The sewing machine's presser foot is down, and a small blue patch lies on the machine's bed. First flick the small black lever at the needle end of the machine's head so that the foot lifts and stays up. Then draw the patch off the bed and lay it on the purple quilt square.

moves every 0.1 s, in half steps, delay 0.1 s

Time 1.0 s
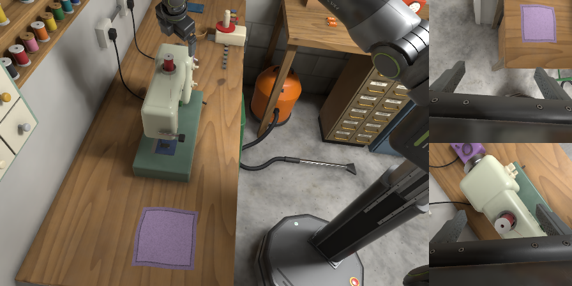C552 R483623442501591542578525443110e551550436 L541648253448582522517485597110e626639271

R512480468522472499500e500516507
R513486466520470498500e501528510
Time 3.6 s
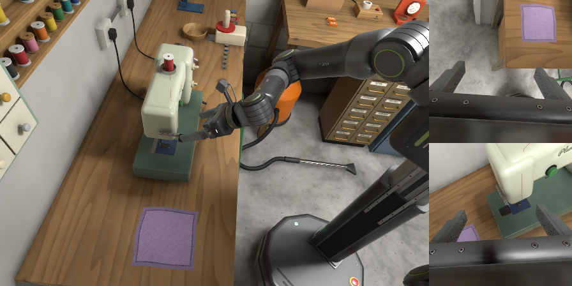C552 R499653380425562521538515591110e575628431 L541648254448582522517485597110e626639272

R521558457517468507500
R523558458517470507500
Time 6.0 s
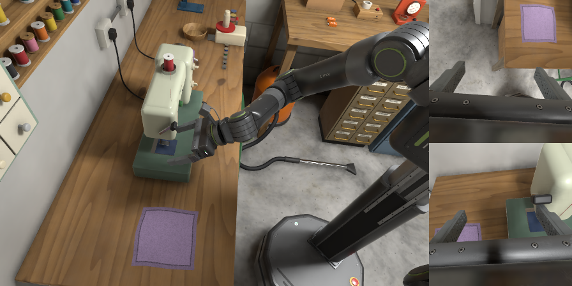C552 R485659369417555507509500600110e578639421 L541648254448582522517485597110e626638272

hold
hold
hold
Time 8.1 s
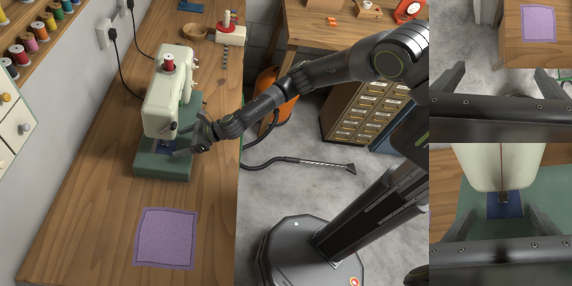C552 R484694397419558507509500600089e588636429 L541648254447582522517485597110e626638272

R474518508
R489508503
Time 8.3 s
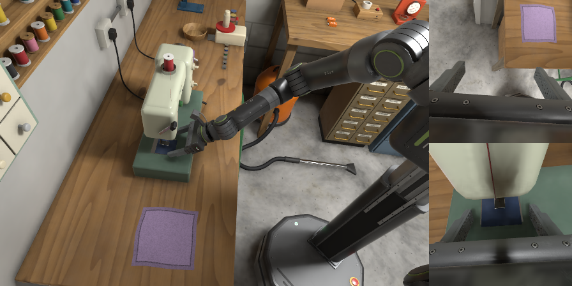C552 R480697398419558507509500600089e585637427 L541648254448582522517485597110e626638272

hold
hold
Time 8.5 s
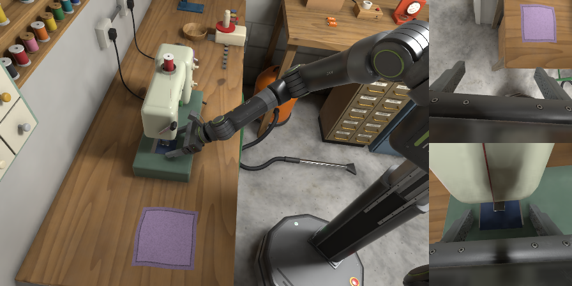C552 R479698398419558507509500600089e584638426 L541648253448582522517485597110e626639272

hold
R503498499500500500496
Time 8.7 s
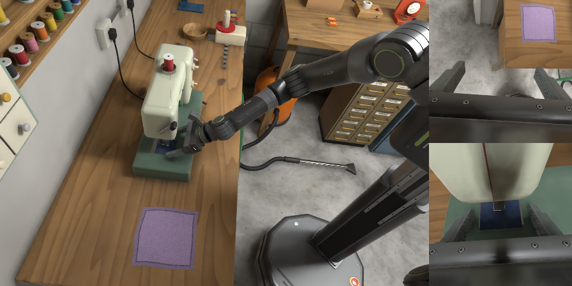C552 R479698398419558507509500600089e584638426 L541648254447582522517485597110e626639272

R504500498
R504502498
R504504498
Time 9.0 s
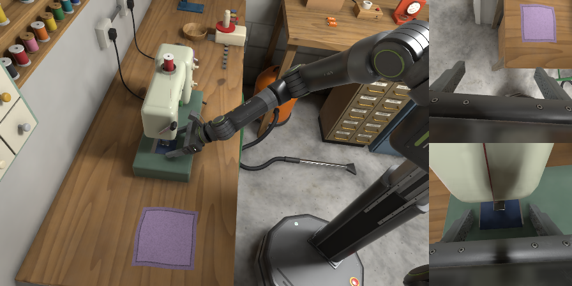C552 R479698398419558507509500600089e584638426 L541648254448582522517485597110e626639272

R504504498500500500496
R503504499
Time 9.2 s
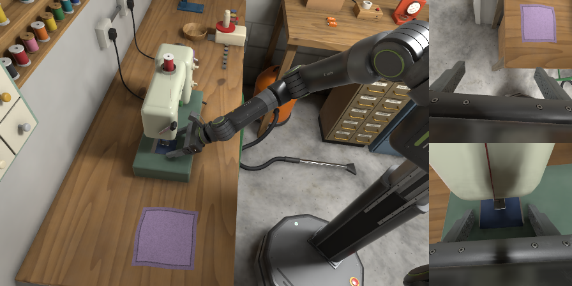C552 R479699398419558507509500600085e584638425 L541648254448582522517485597110e626639272

R503504499
R503504499
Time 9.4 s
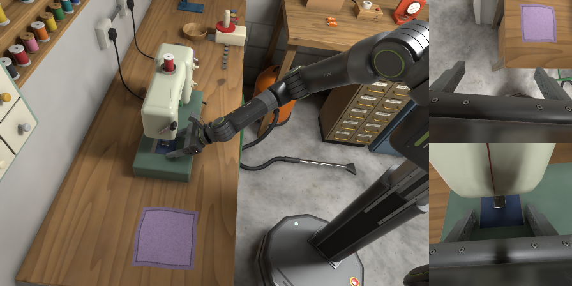C552 R479699398419558507509500600081e584639425 L541648254447582522517485597110e626639272

R503504499
R503508502
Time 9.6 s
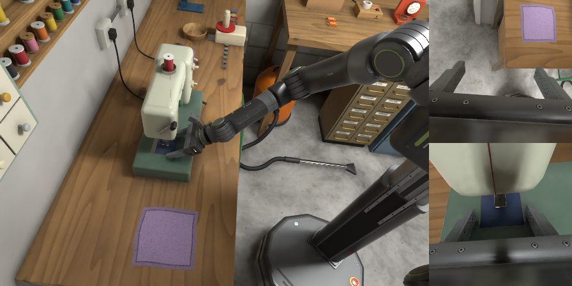C552 R479700398419558507509500600081e584639424 L541648254447582522517485597110e626638272

R502510504
R502498501
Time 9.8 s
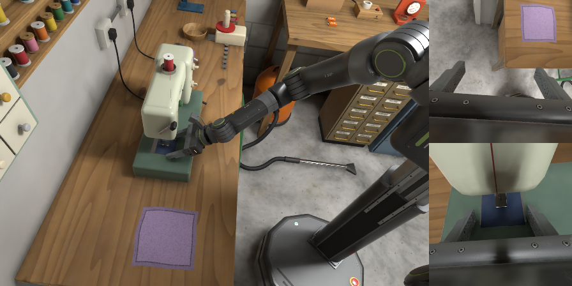C552 R479700397418557507508500600081e584639424 L541648253447582522517485597110e626638272

R503498502
R501498503500500500500
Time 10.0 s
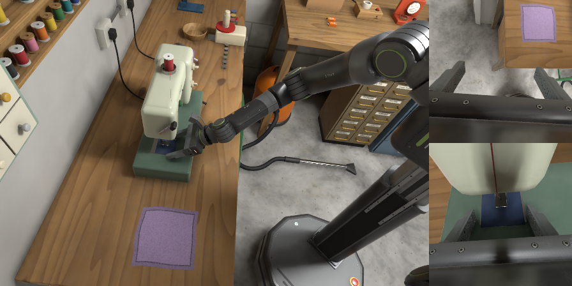C552 R479700397418557507509500600081e584639424 L541648253447582522517485597110e626638272

hold
hold
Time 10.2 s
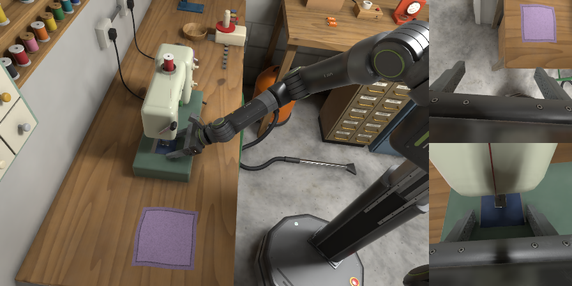C552 R479700398419558507509500600081e584639424 L541648254448582522517485597110e626638272

hold
R504502500
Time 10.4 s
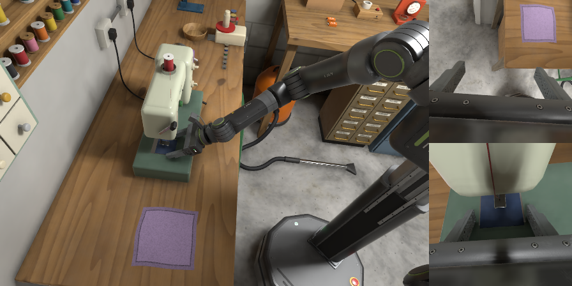C552 R479700398418557507509500600081e584639424 L541648254447582522517485597110e626639272

R502504501500500500496
hold
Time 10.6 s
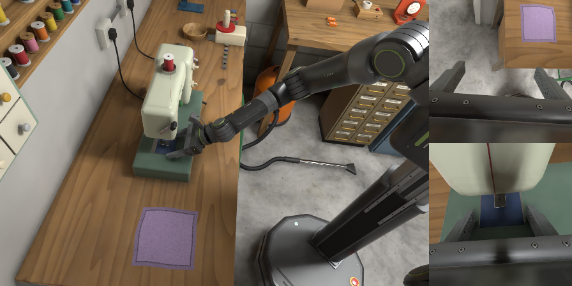C552 R479700398418557507509500600081e584639424 L541648254447582522517485597110e626638272

R503504502
hold
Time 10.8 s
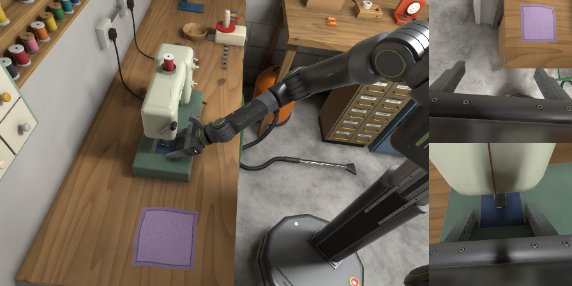C552 R479700398418557507509500600081e584639424 L541648253447582522517485597110e626638272

R503506502499502497496
hold
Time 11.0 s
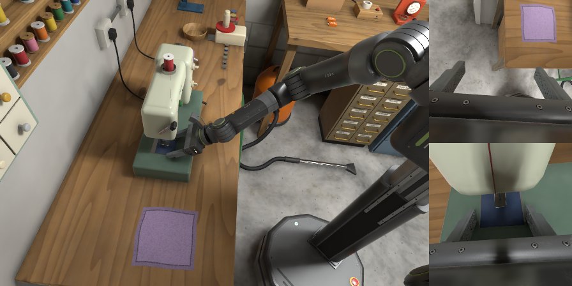C552 R479700398418557507508500600077e584639424 L541648253447582522517485597110e626638272

R503504502500500500496
R503504502500500500500
